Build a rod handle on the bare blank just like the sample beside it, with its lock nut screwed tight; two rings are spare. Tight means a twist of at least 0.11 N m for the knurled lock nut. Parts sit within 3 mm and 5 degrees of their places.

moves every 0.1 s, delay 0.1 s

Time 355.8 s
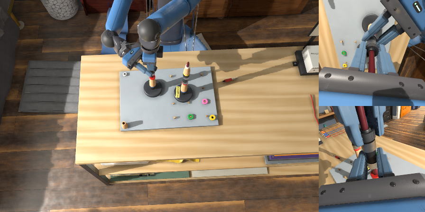C569 R494778394579517441440500420023e465757506 L491766396500600500519500598026e535728459

L500499500500559501500
L500500500500559501500
L500500500500559500500
L500500500500559500500
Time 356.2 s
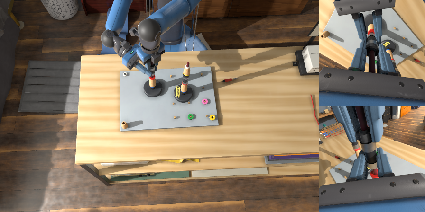C569 R494778394579517441440500420023e465757506 L491766396500600500588500547026e536728459

L500500500500559501500
L500500500500559501500
L500499500500559500500
L499499500500559500500
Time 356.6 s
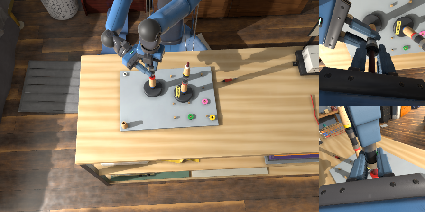C569 R494778394579517441440500420023e465757506 L492767396500600500592500461026e536729459

L499500500500559500500
L499500500500559501500
L499500500500559501500
L499500500500559500500
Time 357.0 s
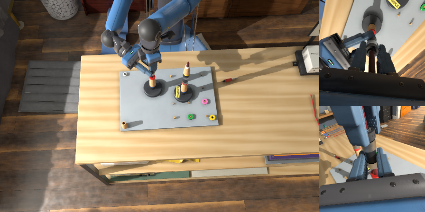C569 R494778394579517441440500420023e465757506 L492767396500600500527500404026e536729459

L499500500500559500500
L499500500500559500500
L499500501500559500500
L499500501500559500500
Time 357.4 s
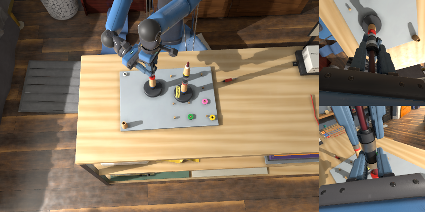C569 R494778394579517441440500420023e465757506 L492767396500600500442500419026e536729459

L499500501500559500500
L500500501500555500500
L500500501500534500500
L500500501501512500500
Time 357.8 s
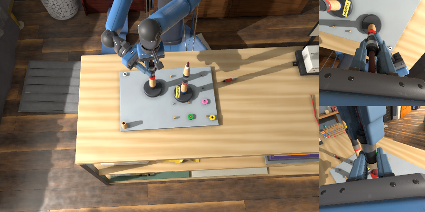C569 R494778394579517441440500420023e465757506 L491767396500600499401500487026e536729459

hold
L500499500500500500500
L500499500500500500515
L500500501500500500508
L500500501
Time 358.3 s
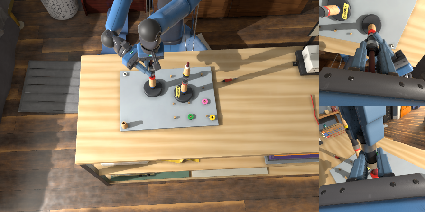C569 R494778394579517441440500420023e465757506 L491767396500600500400500492026e536729459

hold
L500499500500496500500
L500499500500475500500
L500500500500453500500
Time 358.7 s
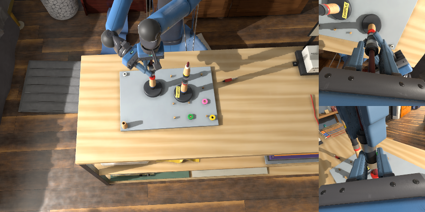C569 R494778394579517441440500420023e465757506 L491767396500600500401500484034e536729459

L500500500500443500500
L500500500500441500500
L500499500500441500500
L500499500500441500500
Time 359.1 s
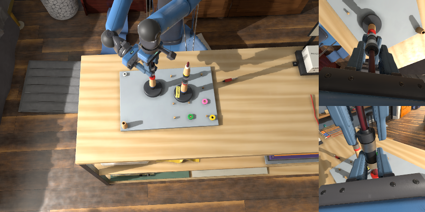C569 R494778394579517441440500420023e465757506 L491767396500600500447500415034e536729459

L500500500500441500500
L500500500500442501500
L500499500500441501500
L501500501500441500500
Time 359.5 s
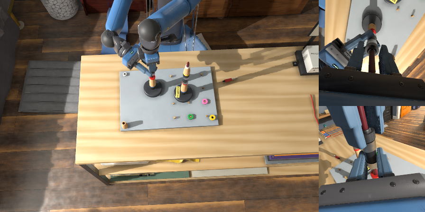C569 R494778394579517441440500420023e465757506 L491767396500600500532500405034e536729459

L500500501500441500500
L500500500500441500500
L500499500500441500500
L500499500500441500500
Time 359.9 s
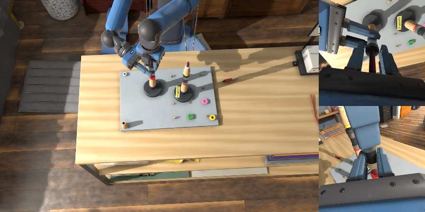C569 R494778394579517441440500420023e465757506 L491767396500600500594500466034e536729459

L500500500500442501500
L500500500500442501500
L501500500500441500500
L500499500500441500500
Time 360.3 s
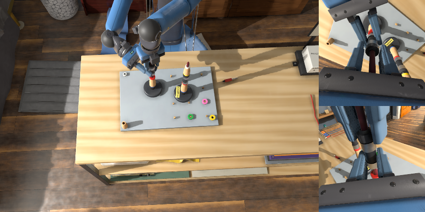C569 R494778394579517441440500420023e465757506 L491767396500600500585500552034e536729459

L500499501500441500500
L500500501500441500500
L500500500500441500500
L500500500500441500500
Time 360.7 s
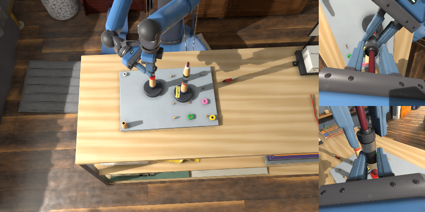C569 R494778394579517441440500420023e465757506 L491767396500600500513500599034e536729459

L500499500500441501500
L500500500500446500467
L500500500500466500500
hold
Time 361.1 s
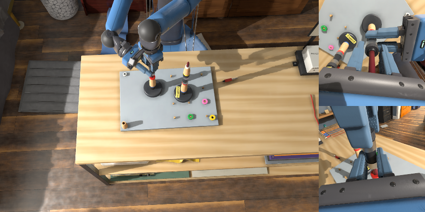C569 R494778394579517441440500420023e465757506 L491767396500600500437500577034e536728459

hold
L500500501500500500500
hold
L500500500500504500500
L500500500500525500500
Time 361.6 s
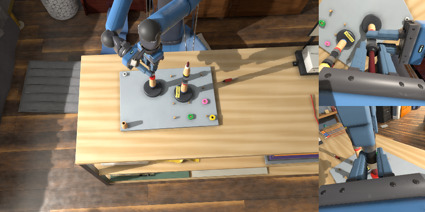C569 R494778394579517441440500420023e465757506 L491767396500600500433500574026e536729459

L500499501500547500500
L501499501500557500500
L501500500500558500500
L500500500500558500500
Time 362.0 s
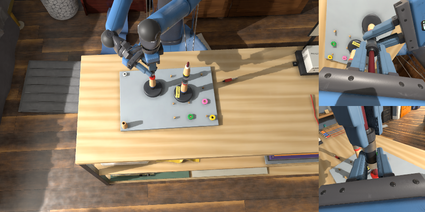C569 R494778394579517441440499420023e465757506 L491767396500600500486500599026e536728459

L500500500500559500500
L500500500499559500500
L500500500500559501500
L500500499500559501500
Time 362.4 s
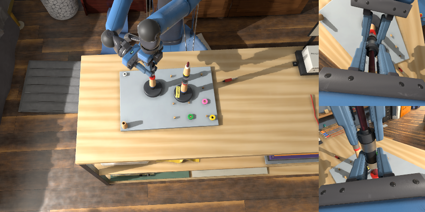C569 R494778394579517441440499420023e465757506 L491767396501600500568500573026e535729459

L500500499500559500500
L500499500499559500500
L500500500499559501500
L499500499500559501500
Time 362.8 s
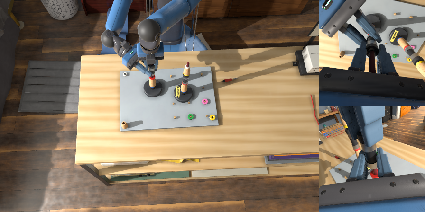C569 R494778394579517441440500420023e465757506 L492767396501600500600499493026e535729459

L499500499500559500500
L499499500500559500500
L499500500500559501500
L499500500500559501500
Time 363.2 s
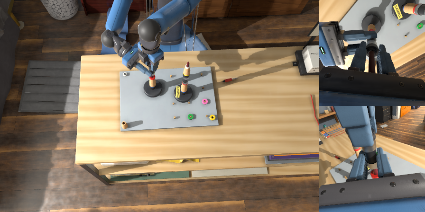C569 R494778394579517441440500420023e465757506 L492767396501600500557500418026e536729459

R501500500500500500500 L499500500500559500500
L499500500500559500500
L499500500500559500500
L499500501500558500500
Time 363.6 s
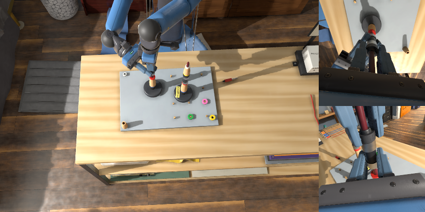C569 R494778394579517441440500420023e466757506 L492767396500600500471500404026e536729459

L499500501500559500500
L499499501500559500500
L499499501501555500500
L500499501500534500500
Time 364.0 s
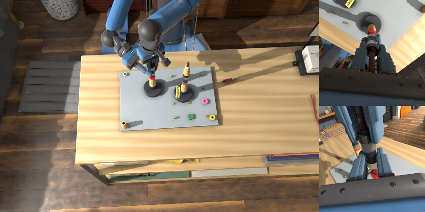C569 R494778394579517441440500420023e466757506 L492767396500600499408500462026e536729459

L500500501500512500500
hold
hold
L500499501500500500514
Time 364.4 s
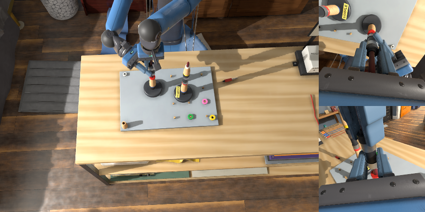C569 R494778394579517441440500420023e465757506 L492767396500600499400500491026e536729459

L500499501500500500508
hold
hold
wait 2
L500500500500496500500
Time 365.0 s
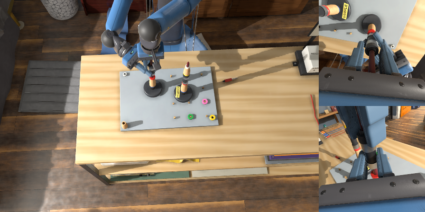C569 R494778394579517441440500420023e465757506 L491767396500600500400500491034e536729460

L500500500500475500500
L500500500500453500500
L500500500500444500500
L500499500500442500500
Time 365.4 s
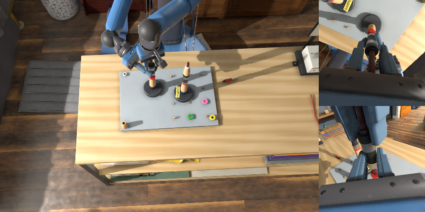C569 R494778394579517441440500420023e465757506 L491767396500600500410500456034e536729460

L500499500500441500500
L500500500500441501500
L500500500500441501500
L501500500500441500500
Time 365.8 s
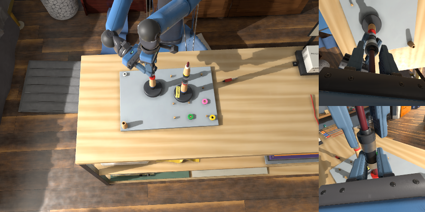C569 R494778394579517441440500420023e465757506 L491767396500600500477500403034e536729459

L500499500500441500500
L500499501500441500500
L500500501500441500500
L500500500500441501500
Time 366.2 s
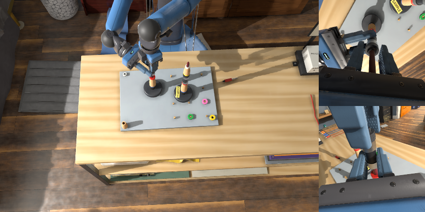C569 R494778394579517441440500420023e465757506 L491767396500600500562500421034e536729459

L500500500500441501500
L501500500500441500500
L500500500500441500500
L500499500500441501500
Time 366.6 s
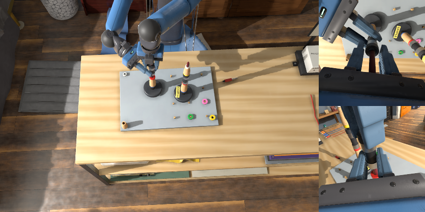C569 R494778394579517441440500420023e465757506 L491767396500600500600500499034e536729459

L500499500500441501500
L500500500500441500500
L500500501500442500500
L500499501500442500500
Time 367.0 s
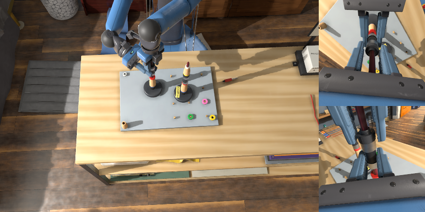C569 R494778394579517441440500420023e465757506 L491767396500600500563500577034e536729459

L500500500500441500500
L500500500500441501500
L501500500500441501500
L501499500500445500496
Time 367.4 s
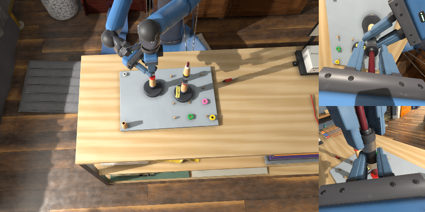C569 R494778394579517441440500420023e465757506 L491767396500600500480500598034e536729459

L500499500500466500500
L499500500500488500500
L500500500
hold
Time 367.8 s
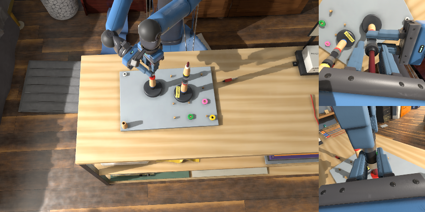C569 R494778394579517441440500420023e465757506 L491767396500600500433500574034e536729459

L500499501500500500496
L500500501
L500500500500500500496
hold
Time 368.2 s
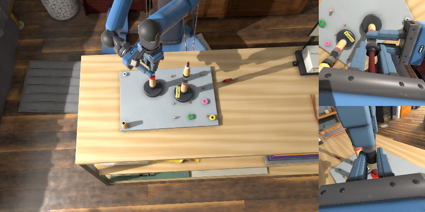C569 R494778394579517441440500420023e466757506 L491767396500600500433500574027e536729459

hold
L500500501500504500500
L500500501500525500500
L500500501500547500500
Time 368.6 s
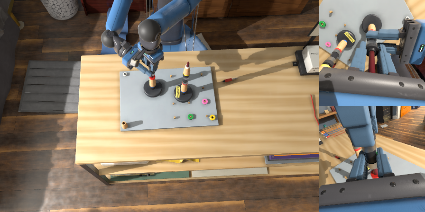C569 R494778394579517441440500420023e465757506 L491767396500600500438500579026e536729459

L500500500500557500500
L500500500500559500500
L500500500500559500500
L500500500500559500500
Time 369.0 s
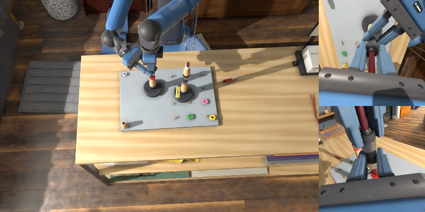C569 R494778394579517441440500420023e466757506 L491767396500600500519500598026e536729459

L500500500500559500500
L500500500499559500500
L500500500499559501500
L500500500500559500500
